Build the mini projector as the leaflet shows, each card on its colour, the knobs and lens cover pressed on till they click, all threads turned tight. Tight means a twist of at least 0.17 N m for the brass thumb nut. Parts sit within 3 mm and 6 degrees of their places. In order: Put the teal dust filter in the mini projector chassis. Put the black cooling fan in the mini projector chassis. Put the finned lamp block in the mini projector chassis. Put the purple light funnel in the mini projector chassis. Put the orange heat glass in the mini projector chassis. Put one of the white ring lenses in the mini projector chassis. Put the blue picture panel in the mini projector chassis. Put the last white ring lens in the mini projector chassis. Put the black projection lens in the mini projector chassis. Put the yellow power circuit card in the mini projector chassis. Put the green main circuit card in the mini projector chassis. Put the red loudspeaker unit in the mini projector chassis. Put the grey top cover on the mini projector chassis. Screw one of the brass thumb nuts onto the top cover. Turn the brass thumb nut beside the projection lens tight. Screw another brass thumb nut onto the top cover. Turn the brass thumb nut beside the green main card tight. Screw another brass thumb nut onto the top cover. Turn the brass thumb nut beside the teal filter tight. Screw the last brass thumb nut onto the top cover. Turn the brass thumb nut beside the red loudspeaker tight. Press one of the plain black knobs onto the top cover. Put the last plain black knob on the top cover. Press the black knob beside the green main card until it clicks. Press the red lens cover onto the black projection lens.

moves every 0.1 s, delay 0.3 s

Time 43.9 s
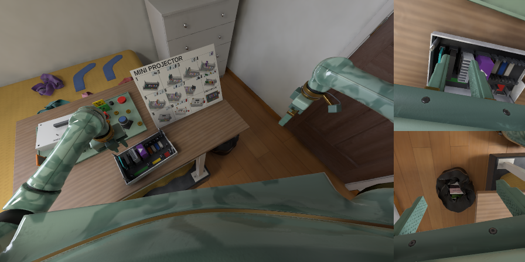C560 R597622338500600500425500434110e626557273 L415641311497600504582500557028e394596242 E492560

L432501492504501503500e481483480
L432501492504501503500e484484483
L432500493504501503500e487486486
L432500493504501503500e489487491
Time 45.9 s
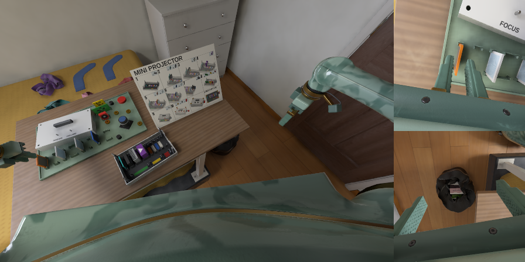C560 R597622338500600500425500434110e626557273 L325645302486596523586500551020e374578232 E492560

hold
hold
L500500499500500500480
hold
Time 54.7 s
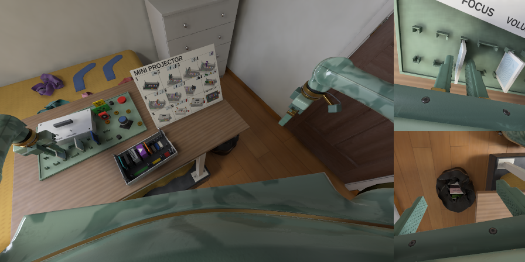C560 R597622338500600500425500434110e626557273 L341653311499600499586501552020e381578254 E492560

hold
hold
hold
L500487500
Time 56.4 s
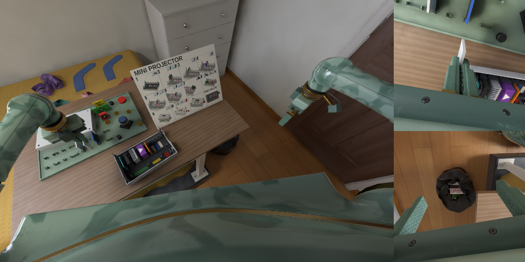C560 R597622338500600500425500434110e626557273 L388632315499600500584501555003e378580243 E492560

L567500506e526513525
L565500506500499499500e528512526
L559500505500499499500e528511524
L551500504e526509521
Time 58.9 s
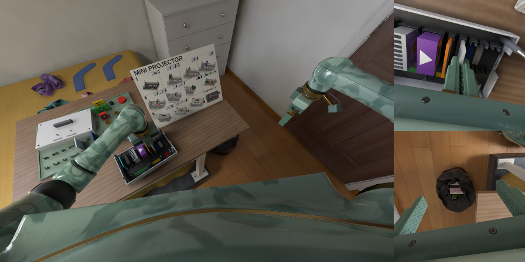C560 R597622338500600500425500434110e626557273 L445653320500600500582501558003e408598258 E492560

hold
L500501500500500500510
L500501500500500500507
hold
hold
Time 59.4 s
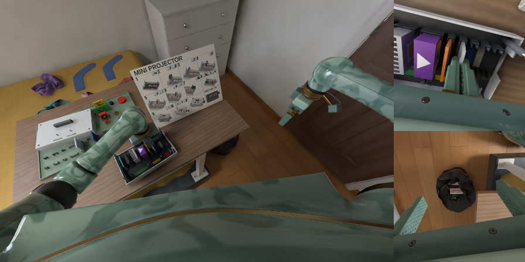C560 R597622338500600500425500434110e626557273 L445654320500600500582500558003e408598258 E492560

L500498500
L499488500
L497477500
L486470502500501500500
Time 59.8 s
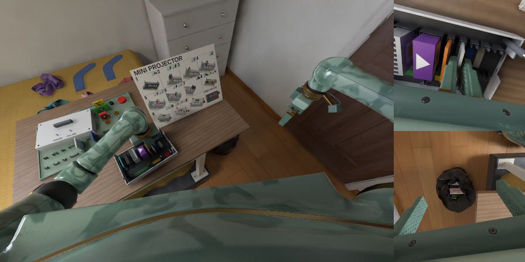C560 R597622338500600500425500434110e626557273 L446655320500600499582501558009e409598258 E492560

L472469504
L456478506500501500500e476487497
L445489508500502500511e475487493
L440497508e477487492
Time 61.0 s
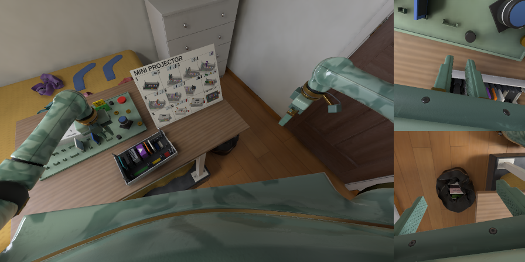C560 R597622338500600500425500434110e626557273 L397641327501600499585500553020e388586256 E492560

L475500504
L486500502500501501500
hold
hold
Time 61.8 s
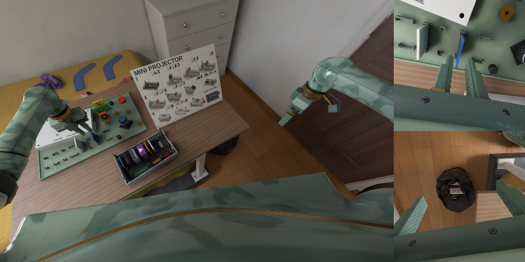C560 R597622338500600500425500434110e626557273 L374641331500600500586500551020e386581260 E492560

L501529501
L500524500
L500514500
hold
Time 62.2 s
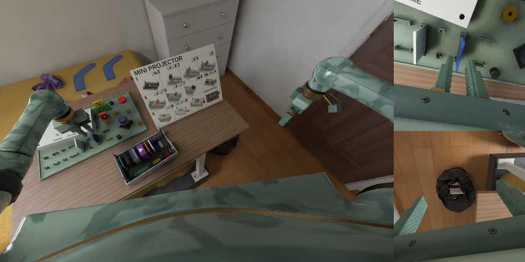C560 R597622338500600500425500434110e626557273 L374647331500600499586500551020e387582261 E492560

hold
L500499499500500500480
hold
hold
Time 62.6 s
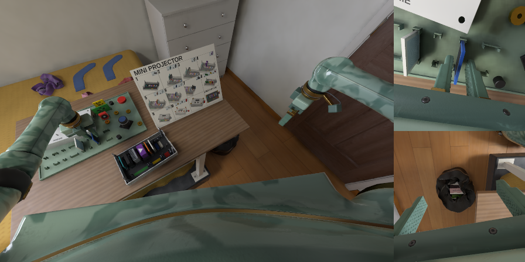C560 R597622338500600500425500434110e626557273 L374653331500600500586500551020e390583262 E492560

hold
hold
hold
L500487500
L502473500
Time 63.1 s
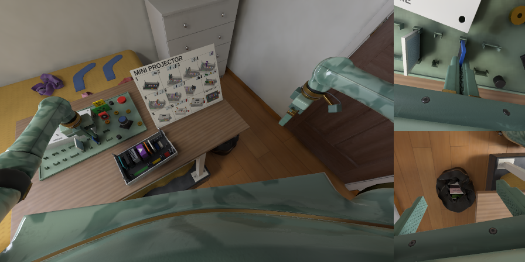C560 R597622338500600500425500434110e626557273 L374653331500600500586500551003e390583262 E492560

L509460498
L521456497500499500500
L539463496
L555475494499498499500
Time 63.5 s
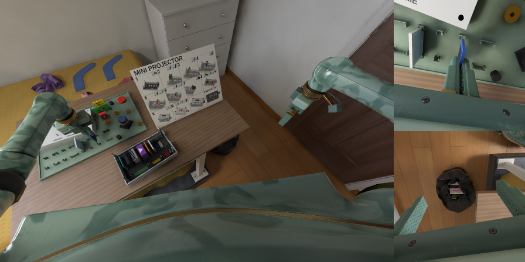C560 R597622338500600500425500434110e626557273 L375646331499600500586501551003e388582261 E492560

L564487492499498499500
L567495492499498499500e513511503
L568500493499498499500e518513507
L568501493500498499500e520513510
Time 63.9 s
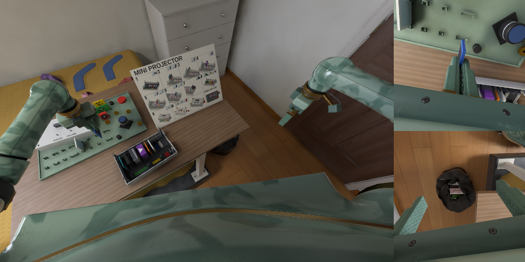C560 R597622338500600500425500434110e626557273 L392632329499600500585501553003e385581257 E492560

L567500492500498499500e522512512
L565500492
L559500494500499500500
L551501495500498500500
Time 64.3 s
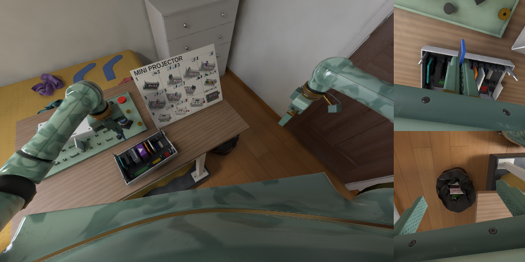C560 R597622338500600500425500434110e626557273 L420632326499600500583500556003e391586259 E492560

L539500496
L528500496
L515500497
L505500499
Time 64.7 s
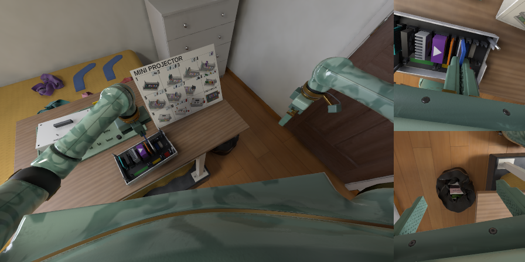C560 R597622338500600500425500434110e626557273 L444633323499600500582501558003e401590265 E492560

hold
hold
L499508500e505507495
L499518499
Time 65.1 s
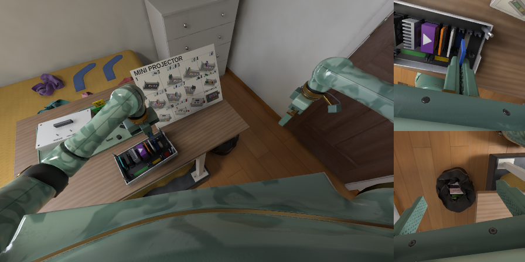C560 R597622338500600500425500434110e626557273 L449633323500600500582500558003e404591268 E492560

L500526499
L500528500
L500526500500500500500
L500522499
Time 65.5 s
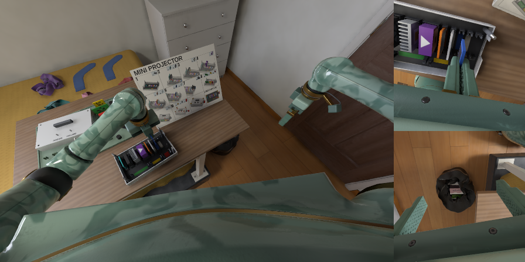C560 R597622338500600500425500434110e626557273 L449637322500600500582500558003e406593266 E492560

L500518499
L500517499
L500515500
L500513500
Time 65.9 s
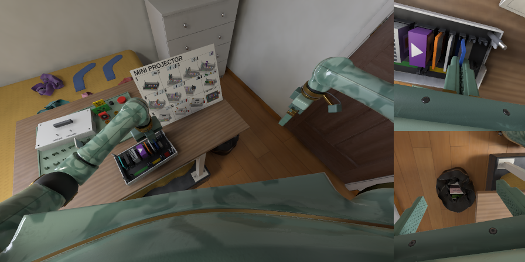C560 R597622338500600500425500434110e626557273 L449648322500600499582501558003e409596263 E492560

L500508500
L500503500
hold
hold
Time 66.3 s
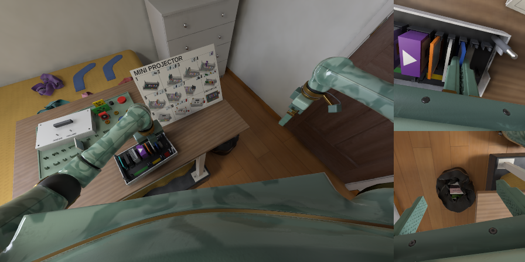C560 R597622338500600500425500434110e626557273 L449654322500600499582501558003e410597262 E492560

hold
L500501500500500500510
L500501500500500500507
hold
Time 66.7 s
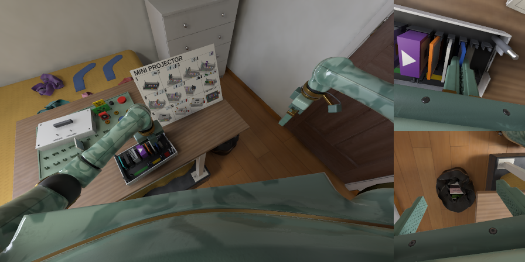C560 R597622338500600500425500434110e626557273 L449654323500600500582501558003e410597262 E492560

hold
L499493499
L499481499
L491472500
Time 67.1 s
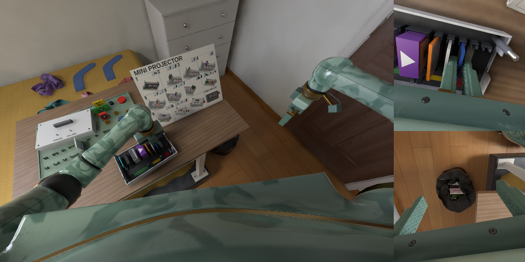C560 R597622338500600500425500434110e626557273 L449655322500600499582501558009e411597262 E492560

L476467500
L458473499500501500500e472488492
L444485499e469488486
L437495498500502500511e468488482
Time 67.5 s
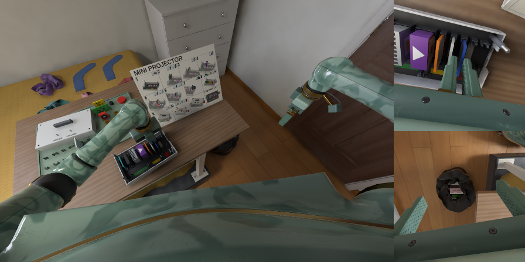C560 R597622338500600500425500434110e626557273 L447646322500600500582500558009e408596262 E492560

L434500498e470487482
L435500499500502500500e474487484
L435500499e477486486
L436501499500501500500e481487488
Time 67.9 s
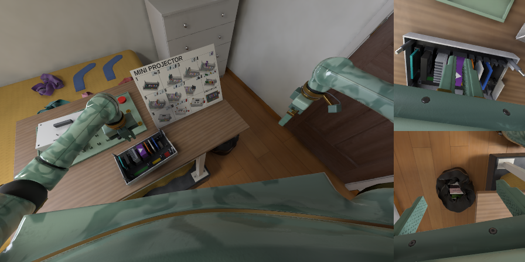C560 R597622338500600500425500434110e626557273 L424641322500600500583500556020e395591257 E492560

L435501499500501500500
L436501498500502500500
L436500499
L442500499501501501500
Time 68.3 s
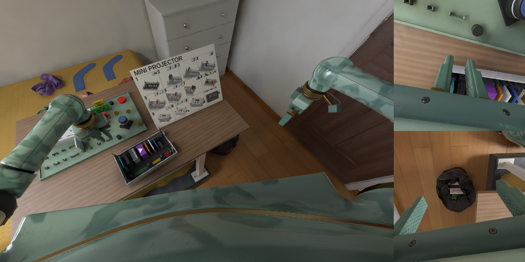C560 R597622338500600500425500434110e626557273 L396641322500600500584500554020e385585251 E492560

L448500499501501501500
L458500499
L468500500500501501500
L479500500
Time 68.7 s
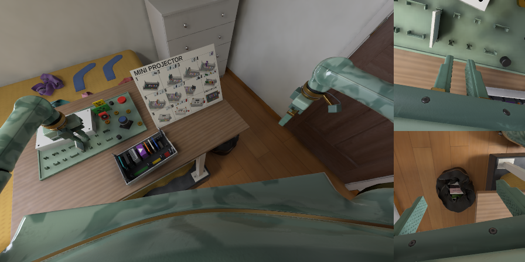C560 R597622338500600500425500434110e626557273 L371641322501600500585499553020e380580250 E492560

L491500500
hold
hold
hold
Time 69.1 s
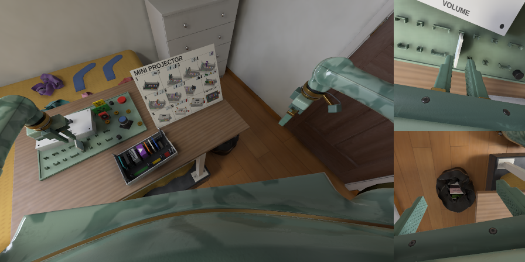C560 R597622338500600500425500434110e626557273 L359642322500600500586500552020e379577253 E492560

hold
L500512500
L500525499
L501529499
L500523500
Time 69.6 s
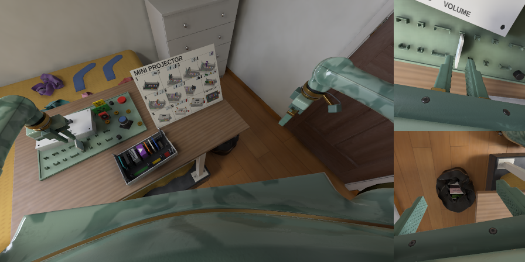C560 R597622338500600500425500434110e626557273 L359642322500600500586500552020e379577253 E492560

L500513500
hold
hold
L500499500500500501480
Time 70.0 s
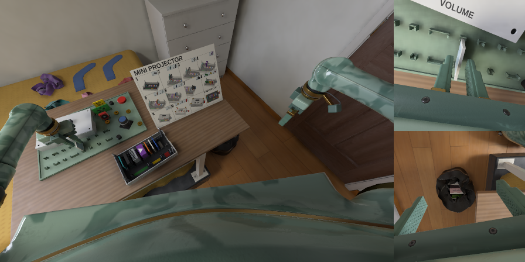C560 R597622338500600500425500434110e626557273 L359652321500600500586500552020e383580255 E492560

hold
hold
hold
hold
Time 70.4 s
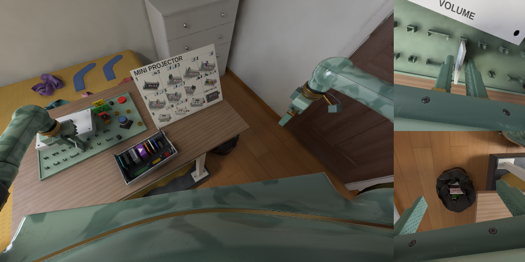C560 R597622338500600500425500434110e626557273 L359653321499600500586500552006e383580256 E492560

hold
L500488500
L501475500
L507463500
L516458499500500499500
L532462501
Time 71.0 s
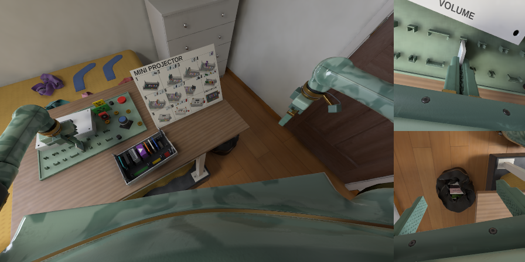C560 R597622338500600500425500434110e626557273 L359652321499600500586501552003e383580255 E492560

L548473502499499499500
L559485502499498499500e505507500
L563493502
L564498503500499499500
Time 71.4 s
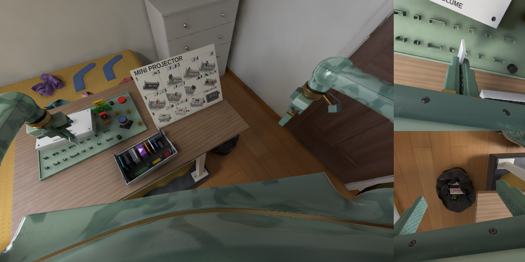C560 R597622338500600500425500434110e626557273 L365636322499600501586500552003e378576250 E492560

L564499503500499499500
L564500503500498499500
L564501502
L564500502499499500500e524514520
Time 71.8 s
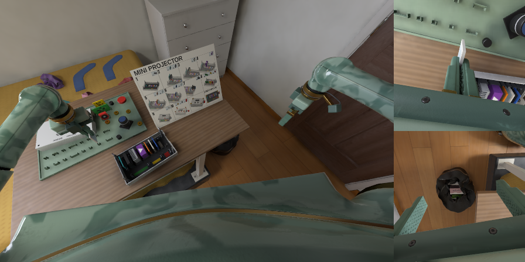C560 R597622338500600500425500434110e626557273 L390632323499600500584501553003e380580251 E492560

L562500503499499500500e527514521
L561500503500499499500e528512521
L559500502500498499500e529509521
L553500502
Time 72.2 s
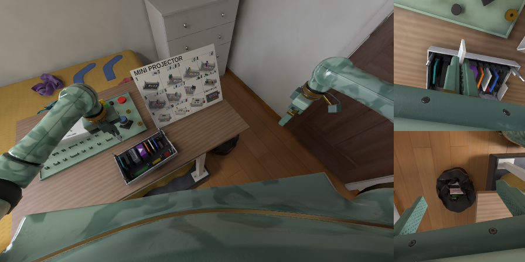C560 R597622338500600500425500434110e626557273 L417632324499600500583500555003e388584258 E492560

L545500502500499500500
L535500501
L526500500
L514499500
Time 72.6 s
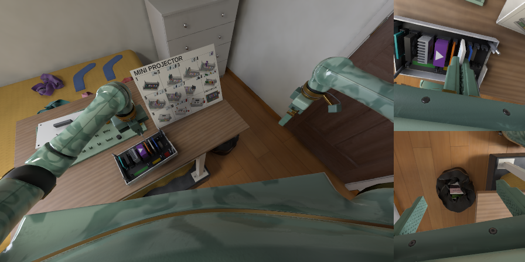C560 R597622338500600500425500434110e626557273 L441632325500600500582500557003e400588267 E492560

hold
hold
hold
hold
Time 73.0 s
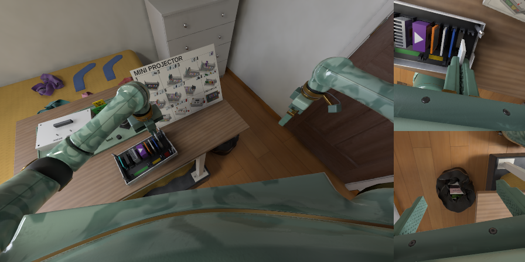C560 R597622338500600500425500434110e626557273 L453632325500600500582500557003e407589271 E492560

L500509500
L500519500
L500526499
L500528499
L500526500e509510491
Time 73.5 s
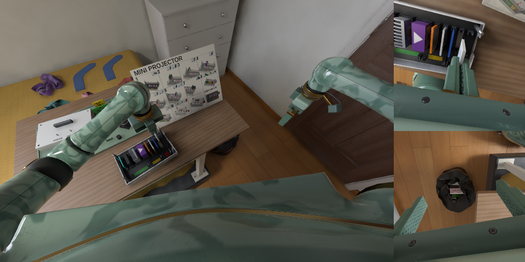C560 R597622338500600500425500434110e626557273 L453634325500600500582500558003e407590271 E492560

L500522500
L500518500
L500517499
L500515499
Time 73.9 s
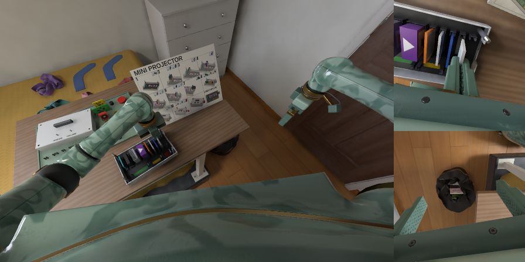C560 R597622338500600500425500434110e626557273 L453645325500600499582501557003e411594267 E492560

L500514500
L500509500
hold
hold
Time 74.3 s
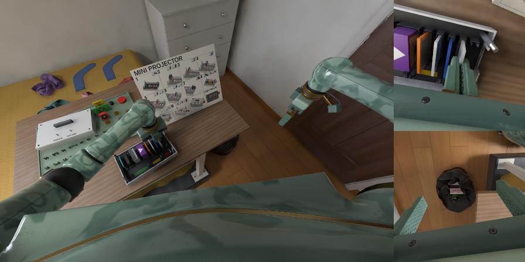C560 R597622338500600500425500434110e626557273 L453653325500600500582500557003e412596266 E492560

hold
hold
hold
hold
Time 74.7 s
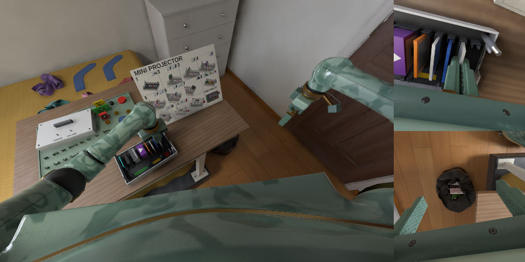C560 R597622339500600500425500434110e626557273 L453655325500600500582500557003e413596266 E492560

hold
hold
hold
hold
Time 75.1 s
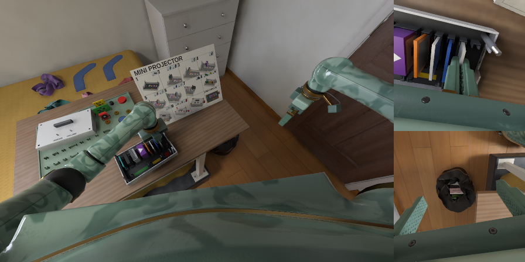C560 R597622339500600500425500434110e626557273 L453655325500600500582500557003e413596266 E492560

hold
hold
hold
hold
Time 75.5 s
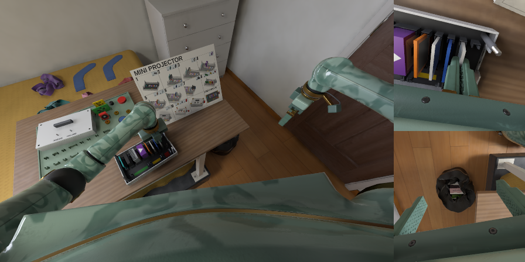C560 R597622339500600500425500434110e626557273 L453655325500600500582500558003e413596266 E492560

hold
hold
hold
L500501499500500500510
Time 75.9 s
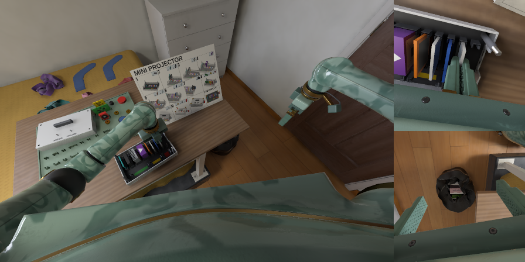C560 R597622339500600500425500434110e626557273 L453655325500600500582500557003e413596266 E492560

L500501499500500500507
hold
L500500500
L500499500
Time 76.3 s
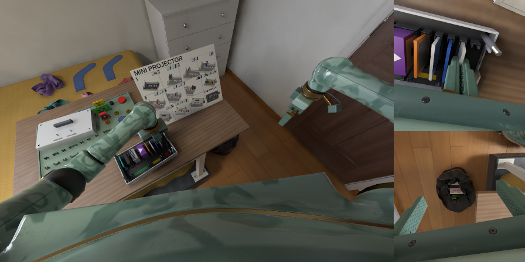C560 R597622339500600500425500434110e626557273 L453655325500600500582500558004e413596266 E492560

L500491500
L499481500
L492473503505501501500
L481469508513504504500
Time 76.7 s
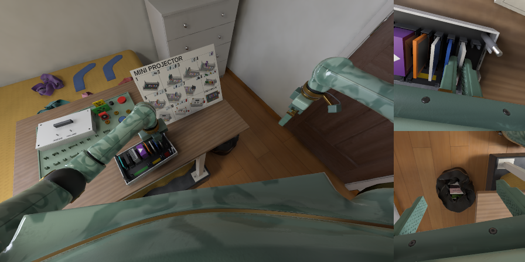C560 R597622338500600500425500434110e626557273 L453655325500600500582500557009e413596266 E492560

L468474513521506507500
L458484517526508509540
L454491519528508511540
L453494520529508513540
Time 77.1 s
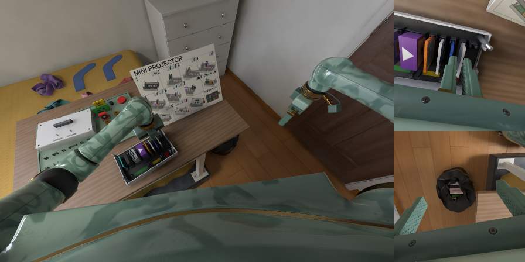C560 R597622338500600500425500434110e626557273 L449645327497600509583497555009e407594265 E492560

L453495519529508514519
L453495518529508515500
L455497517528506515500
L458500515526505514500
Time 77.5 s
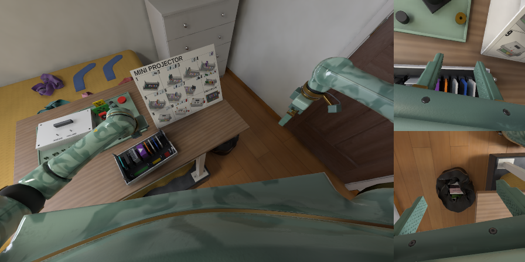C560 R597622338500600500425500434110e626557273 L431640335486587546590491543049e393591254 E492560

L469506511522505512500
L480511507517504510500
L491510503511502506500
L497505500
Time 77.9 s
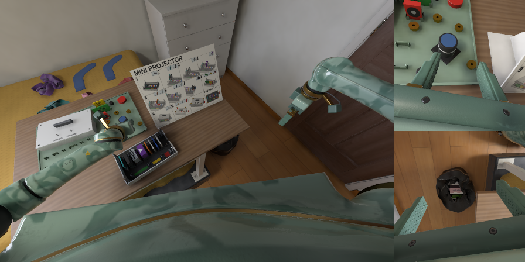C560 R597622338500600500425500434110e626557273 L413638342476559577595496532058e384587244 E492560

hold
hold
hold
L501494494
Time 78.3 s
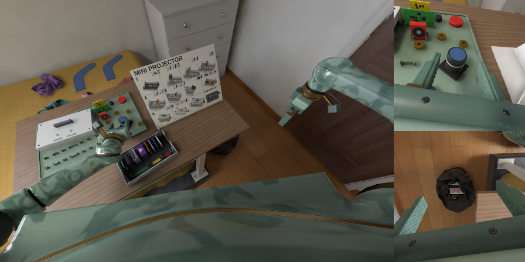C560 R597622338500600500425500434110e626557273 L408642344475542587596500528058e386589241 E492560

L503490489
L503498488
L502507490500501501500
L502509494
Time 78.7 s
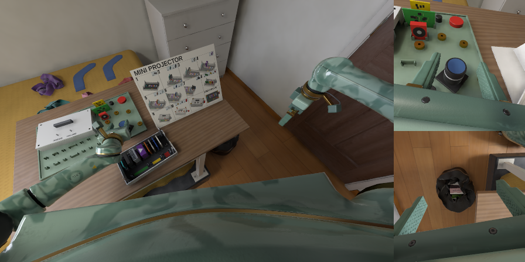C560 R597622338500600500425500434110e626557273 L408641343475542587596500528058e385589240 E492560

L501503498500500500500
hold
hold
L498508506
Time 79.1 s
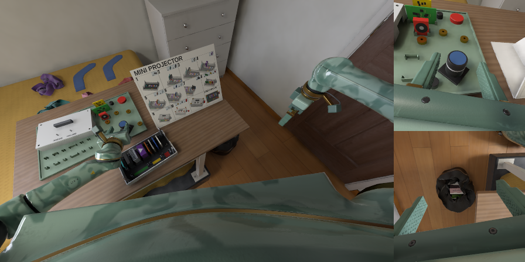C560 R597622338500600500425500434110e626557273 L409642339475542587596500527058e385589237 E492560

L496516513
L495519518
L494519518500501500500
L495516516
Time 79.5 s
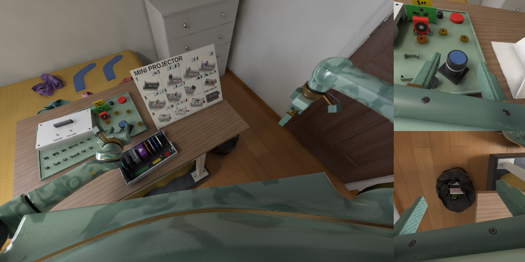C560 R597622339500600500425500434110e626557273 L409643340475542587596500527058e386590238 E492560

L496512512
L498506507
L500502502
hold
